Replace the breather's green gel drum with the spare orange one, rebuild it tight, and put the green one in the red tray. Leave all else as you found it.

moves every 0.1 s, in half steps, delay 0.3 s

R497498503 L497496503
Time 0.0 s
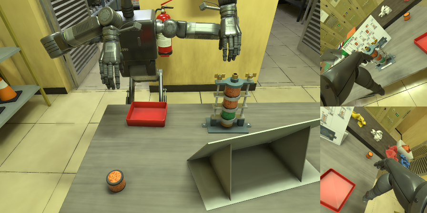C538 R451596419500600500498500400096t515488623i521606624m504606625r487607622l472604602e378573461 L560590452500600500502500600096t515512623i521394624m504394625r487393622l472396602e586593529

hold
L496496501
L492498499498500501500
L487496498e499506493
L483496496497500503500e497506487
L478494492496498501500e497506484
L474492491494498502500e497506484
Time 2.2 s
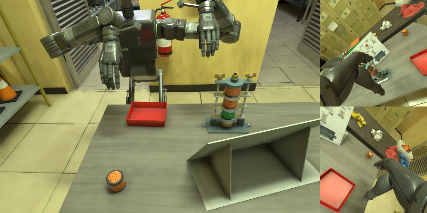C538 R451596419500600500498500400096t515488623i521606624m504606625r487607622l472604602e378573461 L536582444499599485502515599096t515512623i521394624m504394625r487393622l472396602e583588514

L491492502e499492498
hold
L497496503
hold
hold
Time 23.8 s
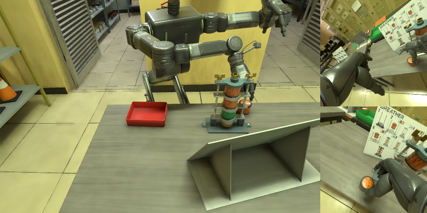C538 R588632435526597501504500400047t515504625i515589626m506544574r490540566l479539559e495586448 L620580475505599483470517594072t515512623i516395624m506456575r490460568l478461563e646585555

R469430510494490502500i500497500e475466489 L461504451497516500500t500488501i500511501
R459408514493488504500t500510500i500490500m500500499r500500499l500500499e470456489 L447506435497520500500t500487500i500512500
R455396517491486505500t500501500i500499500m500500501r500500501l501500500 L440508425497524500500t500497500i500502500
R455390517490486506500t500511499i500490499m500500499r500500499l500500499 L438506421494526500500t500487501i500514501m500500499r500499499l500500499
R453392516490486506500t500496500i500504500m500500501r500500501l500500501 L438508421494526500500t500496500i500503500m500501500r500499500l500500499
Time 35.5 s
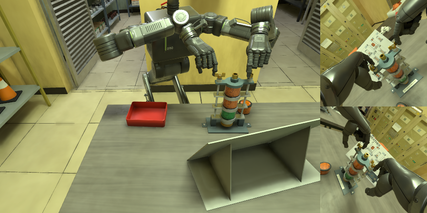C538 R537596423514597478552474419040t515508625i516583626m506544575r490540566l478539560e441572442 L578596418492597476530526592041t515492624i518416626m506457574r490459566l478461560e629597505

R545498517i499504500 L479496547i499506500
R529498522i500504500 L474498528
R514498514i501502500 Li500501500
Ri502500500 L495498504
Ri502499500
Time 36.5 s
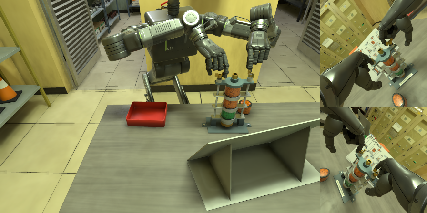C538 R547597420514597478552474418042t515508625i515586625m506544575r490540566l478539560e450571440 L580596427492597475529526592042t515492624i515414625m506457574r490459566l478461560e633598512

hold
hold
hold
R500498521 L479498494
R497498539 L461498485
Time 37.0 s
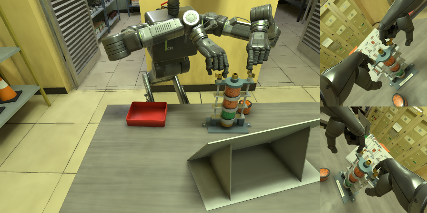C538 R547597420514597478552474418041t515508625i515585625m506544575r490540566l478539560e450571440 L580597426492597475529526592041t515492624i515414625m506457574r490459566l478461560e633598511

R483496545 L463498469
R465496533 L484496456
R452498509 L514496457e489490483
R453500488 L534498469
R469500466 L547498497
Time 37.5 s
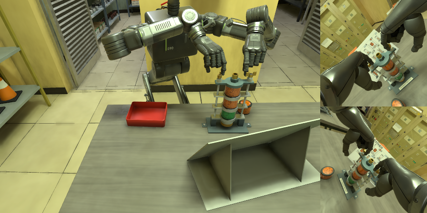C538 R545596426514597478551474418041t515508625i515585625m506544575r490540566l478539560e450571441 L575597422492597476529526592041t515492624i515415625m506457574r490459566l478461560e630598507

R488498461 L544498518
R490498472 L531498515
R484496493 L519496497
R481488506 L507486486
R485478504 L501476492
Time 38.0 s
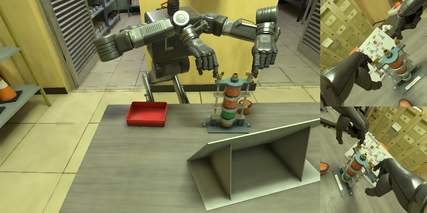C538 R538597420514597478552474418041t515508625i515585625m506544575r490540566l478539560e441572442 L583597418492597475529526592041t515492624i515414625m506457574r490459566l478461560e631597508

R494466502 L500468497
R501462502 L498462501
R518464500 L488464505
R533470496 L478472508
R539476493 L474476509
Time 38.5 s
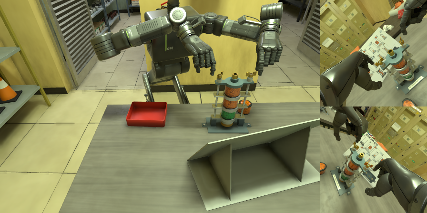C538 R535592420514597478552474418041t515508625i515585625m506544575r490540566l478539560e438571442 L585593417492597475529526592041t515492624i515414625m506457574r490459566l478461560e630595507

R537480495 L475478508
R523486496 L482486507
hold
hold
hold
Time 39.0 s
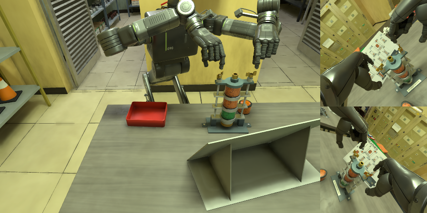C538 R543586419514597479552474418041t515508625i515585625m506544575r490540566l478539560e446567442 L580587418492597475529526592041t515492624i515414625m506457574r490459566l478461560e629592504

hold
hold
R498500501
hold
hold
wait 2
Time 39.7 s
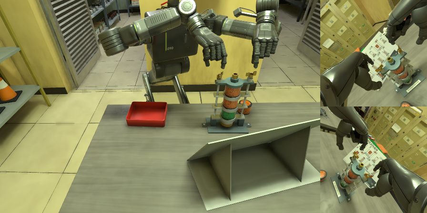C538 R544586419514597478552474418041t515508625i515585625m506544575r490540566l478539560e447567442 L580586418492597475529526592041t515492624i515414625m506457574r490459566l478461560e628591504

Lt500502500i501497501m500500504
Lt500508501i504490501m499495523
Lt500515500i506485500m499472544
Lt500518499i506486499m500448545
Lt500513498i506489498m501444528
R498498501 Lm501461508
Lm501482500
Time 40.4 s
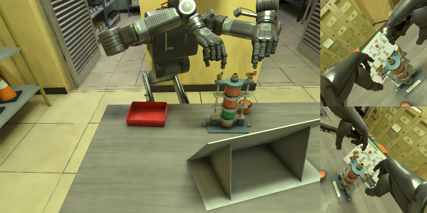C538 R544586419514597478552474418041t515508625i515585625m506544575r490540566l478539560e447567442 L580586418492597475529526592064t515502625i519402626m505444608r490459566l478461560e628591504

hold
R496498501t500497500i500504500 L500498503500498500500t500498501i500505501m500503500
R488498502503498495500t500491500i500509500 L503500510501492504500t500492501i500511501m500510500
R480498504508498491500t500489500i500511500 L510502521503484510500t500489501i500514501m500512500
R470500505513500484500i500508500 L514506532507474515500t500486501i500512500m500512500
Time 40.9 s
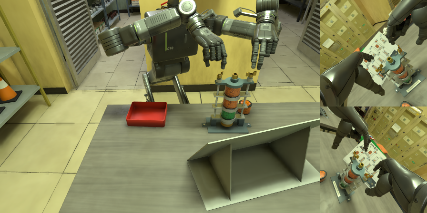C538 R544586418514597478552474418041t515508625i515585625m506544575r490540566l478539560e447567442 L580586418492597475529526592096t515512623i524394624m506394625r490459566l478461560e628591504

R464502507517500480500 L517508538508470519500i500504500m500505500
R458504506519498476500 L521510540510466521500i500504500m500505500
R457502508519498476500t500499500 L521508540511466522500t500497498m500504500
R458502506519498479500 L521508540510466521500t500496500i500508500m500508499r500500499l501500499
R460504505520498478500 L521510540510466521500t499500500i500501500m500502500l501500500
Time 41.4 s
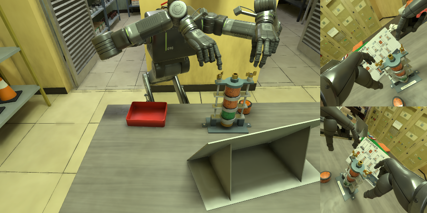C538 R538587419525596487549476416058t515497625i515597625m506544575r490540566l478539560e440570442 L583588424485596477509524597072t515496626i524410625m506409625r490459566l478461560e631593508

R464508501520498478500 L521510540510468521500t499500500i500499500
R470514499519498476500 L521510540510468521500
R479522494519498476500 L521512540510466521500e517500535
R488528489519498476500 L517512538508466522500
R497536484520500478500 L510516533505466522500
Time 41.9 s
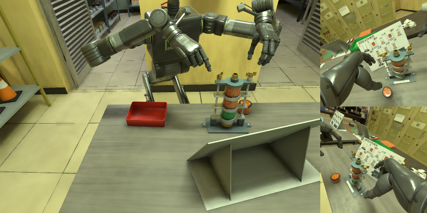C538 R530588421541591502547481414059t515496625i515597625m506544575r490540566l478539560e425579445 L587590433475595479481517597066t515494625i524414626m506413625r490460566l479461560e636595516

R504540481519500479500 L505524527501466520500
R513546476519498479500 L496532517496466519500
R519552473519498476500 L488538510490466519500
R524558469519498476500 L479544502486468517500
R525558468519500476500 L473546496483468517500
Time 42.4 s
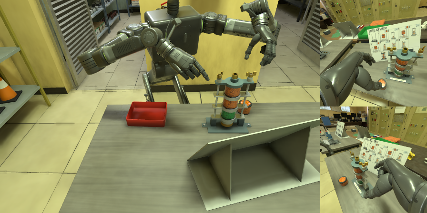C538 R529596417558579518545487411059t515496625i515597625m506544575r490540566l478539560e418589449 L590595441464589473449506586067t515494625i524412626m506413625r490460566l479461560e639597524

R528558468519500476500 L465550490482468516500
R527560470519500476500 L463550487480468514500
R527560470518498477500 L460552487478468514500
R528560471519498479500 L461552488478468514500
R532556473517500480500 L461552488478470514500e463558471
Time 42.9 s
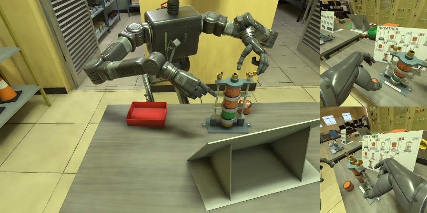C538 R536610410572562531544494410059t515496625i515597625m506544575r490540566l478539560e420601449 L585606439463579452427507568067t515494625i524412626m506413625r490460566l479461560e638606526

R536554480516500481500 L461552485478468514500e456560467
R537542495510500487500 L461552485476468512500
R539530509 L461552485476468512500
R540520519 L461552485478468514500
R539518522 L461552485478468514500
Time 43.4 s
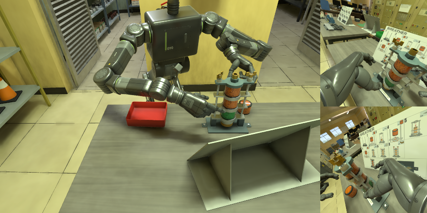C538 R544624404580544540545500411059t515496625i515597625m506544575r490540566l478539560e428614449 L576619435470564429411508545067t515494625i524412626m506413625r490460566l479461560e630620519

R537518521 L460552484478470514500
R537518521 L461550485478470514500e418572490
R535516520 L466544487481474511500e418572502
R530512517 L472534492485478507500e426562508
R519504510 L485516497491488505500e457534508
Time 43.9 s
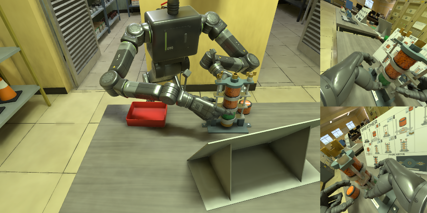C538 R554629408581542540545500410059t515496625i515597625m506544575r490540566l478539560e435618448 L567631430485546413402504519067t515494625i524412626m506413625r490460566l479461560e615636512

Le483514504
L501498502
hold
hold
hold
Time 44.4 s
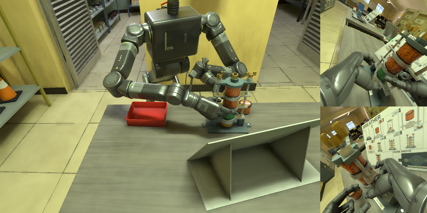C538 R559632411581542540544500410059t515496625i515597625m506544575r490540566l478539560e438619448 L563637428494538408400500506067t515494625i524412626m506413625r490460566l479461560e601648513

hold
R503498503 L501498502
L503498500
hold
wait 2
Rt500502500i500497500 L499498490e486508502
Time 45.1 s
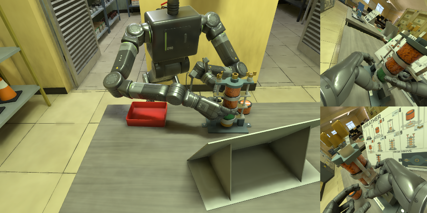C538 R559632411581543540544500410059t515496625i515597625m506544575r490540566l478539560e439619448 L563637428494538408400500506067t515494625i524412626m506413625r490459566l479461560e601648513

Rt500507500i500491500 L496498477e473516502
Rt500511500i500488500 L497498469e463520500
R498496501502500499500t500510500i500488500 L495498470e465518498
Rt500510500i500488500 L498498470e474510494
R500496503t500510500i499500500 L498498473
Rt500505500i500493500m500500499r500500499 L499496483
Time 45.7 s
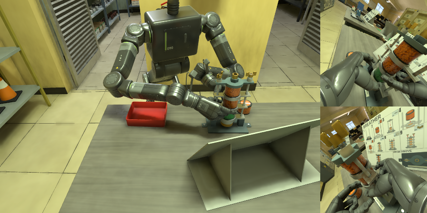C538 R559632411581543540544500410046t515504625i515587625m506544575r490540566l478539560e439619448 L563637423494538408400500506067t515494625i524412626m506413625r490460566l479461560e597650513

Rt501522498i502475497m500500497r500500497l501501498
R501498502t503537492i505458489
Rt503544489i505454486m500500497r500500497l501501497
Rt503545487i505454484m500500497r500500497l501500497
R501494504t503545487m500500497 L500498500
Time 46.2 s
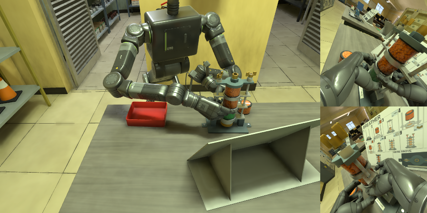C538 R559631410581542540544500410039t515509625i515583626m506544573r490540565l479539559e438620448 L562637418494538408400500506067t515494625i524412626m506413625r490459566l479461560e593651512

R501490504m500500497r500500497l500500498 L502496496
R500488503m500500497r500500497l500500498 L499496490
R498482501 L498498486
R498476501t505543487m500500497r500501497l500501498 L497498484
R500472503 L500496484
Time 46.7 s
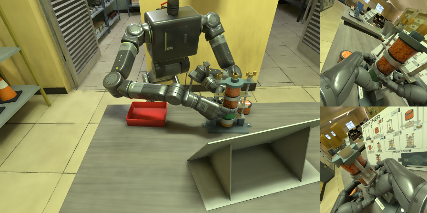C538 R559631410581542540544501410037t515511625i517583625m506544568r490540561l479540555e438619448 L563637417494538408400500506067t515494625i524412626m506413625r490459566l479461560e593651511

R500476503t508542487m500500497l500501498 L501496489
L500496494
R501490502m500501498r500501499l500501498
L501498502
hold
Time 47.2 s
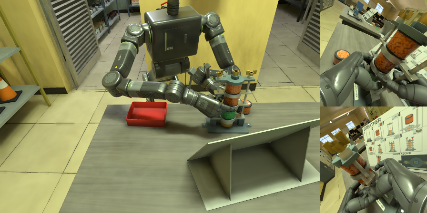C538 R558628410581542540544500410035t513513624i516582625m506544564r490541557l478541552e438618447 L562637413494538408400500507067t515494625i524412626m506413625r490460566l479461560e591650509

Rt509542487r500501499
hold
Lt500495500i500505500m500506500
Lt500490500i500511500m500511500
Lt500489500i500512500m500512500
Lt500489500i500511500m500507500
Lt501497500i500499500m500501499
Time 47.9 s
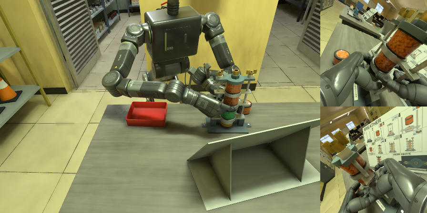C538 R558628410581542540544500410036t513513624i516582625m506545563r490542556l478542551e438618447 L562637413494538408400500507066t515494625i524413626m506413625r490460566l479461560e591650509

Rt510543487 Lt501489499i499501499m500504498r500500498l500500498
Lt501483498i499505499m500507498r500500497
Lt501483498i499507499m500508498l501500497
L501494502t501482497i499510499m500511498r500500497l501499497
L501486502r500500497
L502484506l500500498
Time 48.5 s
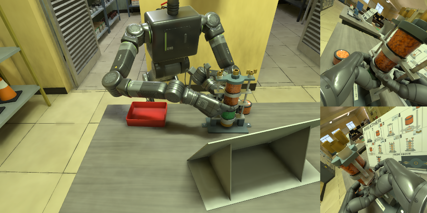C538 R558628410581542540544500410036t514512625i516582625m506545563r490542556l478542551e438618447 L562637413494538408400500507053t515487625i524420625m506419625r490460564l479461558e591650509

L502488512r500500497l500500498
L504494526e511500509
L503496547r500499497l500499498e518506521
L507496567e523512533
L508498580e519522544
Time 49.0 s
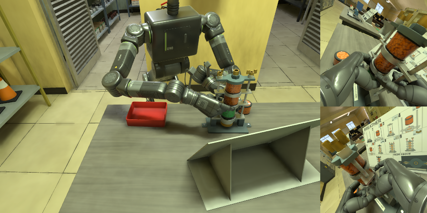C538 R558628410581542540545500410036t515512625i516581625m506545563r490542556l478542551e438618447 L562636414494538408400500507052t515488624i524421625m506420625r490460560l479460554e591650509

L500502581500504500500r500499498l500499498e505532559
L486512577499510498500e502532564
L469524560499518498500
Rt510543487 L453536540500526500500i500508499r499499499
L446542522500530500500
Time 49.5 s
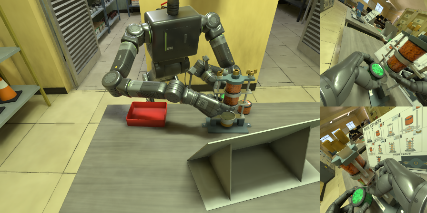C538 R558628410581542540545500410036t515512625i516581625m506545563r490542556l478542551e438618447 L562636430492538408400500508052t514488624i524421625m506420625r490458557l478459552e595654518

L446548514500530500500
R503494503 L462548511498522501500e516502525
L481544508e511500519
L494534505
hold
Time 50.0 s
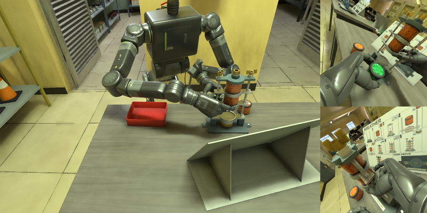C538 R558628410581542540545500410036t516512625i516581625m506545563r490542556l478542551e438618447 L551645438475538411404501527052t514488624i524421625m507420625r490458556l478458551e597658529

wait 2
Lt500491499i499504499m500505499
Lt499500500i499500500m500501500
Lt500501500i500499500m500499500
Lt500501500i500498500m500498500
Lt500502500i500498500m500498500
Lt500502500i500497500m500497500
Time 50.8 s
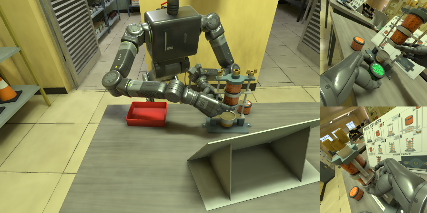C538 R558627410581542540545500410036t516512625i516581625m506545563r490542556l478542551e438617447 L549651438471537412405500532055t515490624i524420625m507419625r490458556l478458551e598658532

L501498502t500506500i500493500m500494500r500500503l500501503
Lt500504500r500501504
Lr500502507l501502506
hold
L504496515r500500504l500500503
L513494537r500500502l500500502
L523492559t500499500r500500502l500500502
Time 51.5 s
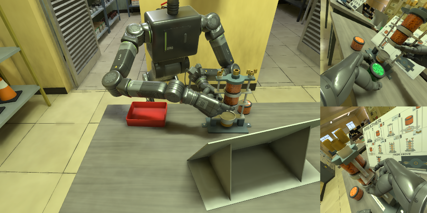C538 R558627410581542540545500410036t516512625i516581625m506545563r490542556l478542551e438617447 L549651438471537412405500532067t515495624i524412625m507412625r490459560l478460554e598658532

L534490574e541492552
L551490564500494500500r500500502e548484551
L573490540500488500500l501500501e549478542
L592492516500482500500e548472535
L598494501500480500500e546470527
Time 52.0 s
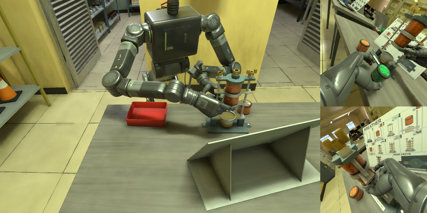C538 R558627410581542540545500410036t516512625i516581625m506545563r490542556l478542551e438618447 L552650448471538412405500532067t515494624i524412625m507412625r490459565l478461559e603658540

L601496496500478500500e544470521
L603496494500478500500e540470519
L593496495500480500500e534472516
L574494495499482498500e526476512
L550496497499488498500e515484506
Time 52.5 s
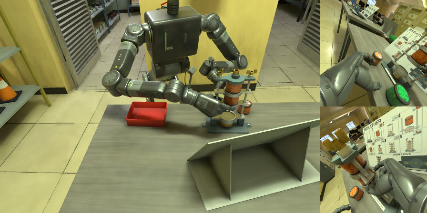C538 R558627410581542540544500410036t516512625i516581625m506545563r490542556l478542551e438617447 L571649452481538409402500520067t515494624i524412625m507412625r490459566l479461560e615651549

L524498501
L507498502
hold
hold
L497502481t500502500i500498500m500498500
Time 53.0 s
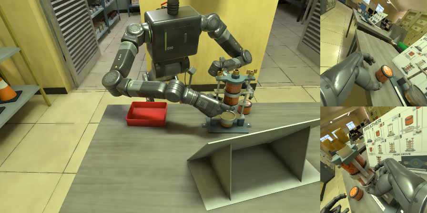C538 R558627410581542540544500410036t517512625i516581625m506545563r490542556l478542551e438617447 L590649451494537407400500507067t515494624i524412625m507412625r490459566l479461560e621646552

L496508459t500504500i500497500m500496500
L495510444
L496508446e481510456
L496504451e485506458
L498502460
L498500476
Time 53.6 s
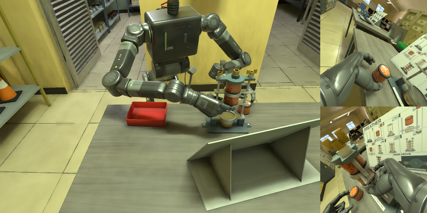C538 R558627410581542540545500410036t517512625i516581625m506545563r490542556l478542551e438617447 L589650444494537407400501507073t515497624i524410625m507409625r490459566l479461560e618648547

hold
hold
hold
hold
Lt500496500i500504500m499503500
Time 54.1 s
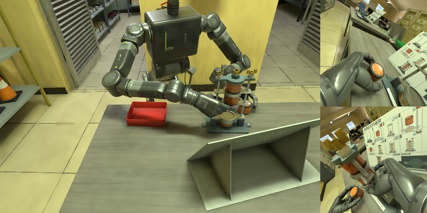C538 R558627410581542540545500410036t517512625i516581625m506545563r490542556l478542551e438618447 L589651436494537407400501507074t515498624i524409625m507408625r490459566l479461560e615649540

Lt500491500i500509500m499508500
Lt500487500i500513500m500512500
Lt500488500i500513500m500512500
Lt500489500i500510500m500512500
Lt500498500i499501500m500500499
Lt501490499i499503499m500502499r500500498l500500498
Lt501483498i499505499m500504498r500500497
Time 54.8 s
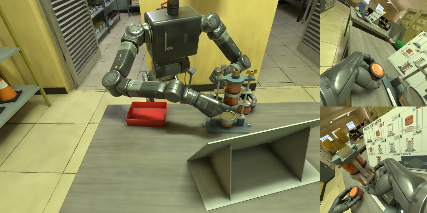C538 R558627410581542540545500410036t517512625i516581625m506545563r490542556l478542551e438618447 L589651436494537407400501507054t515488624i524420625m506419625r490459566l479461560e615649540

L500494503t501482498i499508499m500507499l501500497
L500478503t501482497i499510499m500509498r500500497
L496460501i499511499r500500497l501499497
L479450500t502482498
L460452500r500500497l500500498e477506457
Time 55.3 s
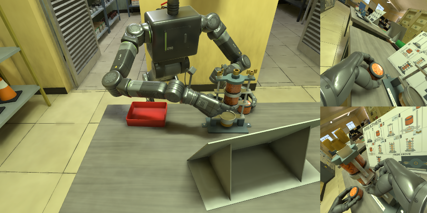C538 R558627410581542540545500410036t517512625i516581625m506545563r490542556l478542551e438618447 L589651436494538408400501507052t515487624i524420625m506419625r490459564l479461557e615649540

L441458498l500500498e460512447
L428464495i499510499r500499497l500500498e448516442
L420468495e438518442
L421472496r500499497l500499498e435516445
L432474497e434518459
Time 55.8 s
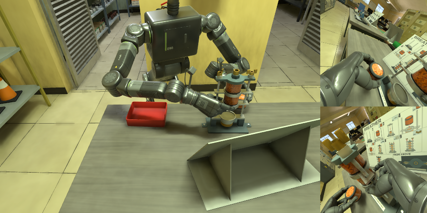C538 R558627410581542540545500410036t517512625i516581625m506545563r490542556l478542551e438618447 L582642436494538408400500507052t514487624i524421625m506419625r490460560l479460554e612650533

L446480498e435522476
L469488500r500499499l500499499e455516491
L488494502
hold
hold
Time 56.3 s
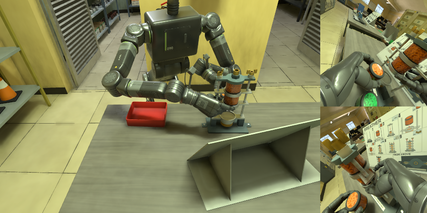C538 R558627410581542540545500410036t517512625i516581625m506545563r490542556l478542551e438618447 L564635434494538408400501507052t514487624i524421625m506419625r490459557l478459551e597655522

R503498503
R503500503
R503502503
hold
hold
hold
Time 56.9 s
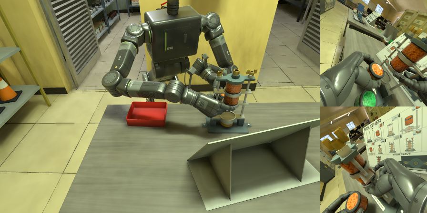C538 R558628410581542540545500410036t518512625i516581625m506545563r490542556l478542551e438618447 L563635434494537407400501507052t514487624i524421625m506420625r490458556l478458551e594656522

L500496482498500504500
L500496460498500507500
L499496446497500505500
L497498447e486488468
L497496447e486484465
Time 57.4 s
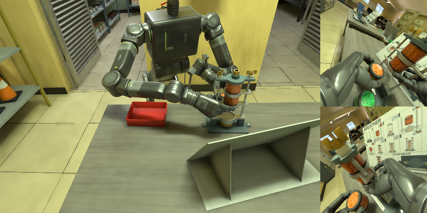C538 R558628410581542540545500410036t518512625i516581625m506545563r490542556l478542551e438618447 L563635433494537407400500507052t514487624i524421625m506420625r490458556l478458551e594656521

Rt505543487i504456486 L497498447e486484465
L497498450e484486469
L497502456e485488473
L499506474e491492486
L501510492e497498497
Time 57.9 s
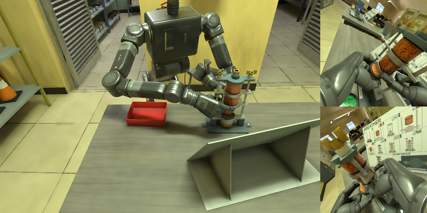C538 R558628410581542540545500410036t518512625i515581625m506545563r490542556l478542551e438618447 L563635417493536407400498507052t514487624i524421625m506419625r490458556l478458551e590653514

L501508502
L501504504
hold
hold
Rt505543487 Lt501491499i500505499m499504499
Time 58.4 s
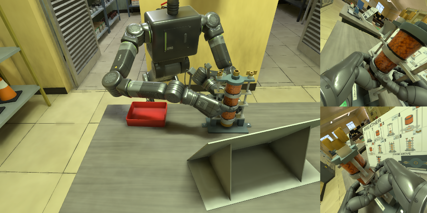C538 R558628410581542540545500410036t517512625i514581625m506545563r490542556l478542551e438618447 L562637413493536407400498507052t515487624i524421625m507420625r490458556l478458551e589652511

R503498503 Lt499500500i499500500m499500500
R501500502 L503498503t500501500i500499500m500499500
R501504502 L502498506t500501500i500498500m500498500
R500508503 L502496512t500501500i500498500m500498500
R500512503t504543487i507456486 L502496521t500502500i500497500m500497500
R500512503 L504496536t500506500i500493500m500494500r500500503l500501503
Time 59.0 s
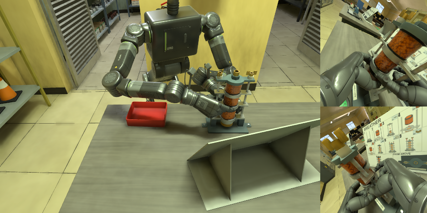C538 R558628410581542540545500410036t517512625i514581625m506545563r490542556l478542551e438618447 L562637413493536407400498507055t514489624i524420625m506418625r490458556l478458551e589652511

R503510503 L503498544t500505500i500494500m500496500r500501504
R503506503 L503496534t500503500r500503505l501502506
Lr500501506l500501503
Ll500500503
Lr500499503l500500502
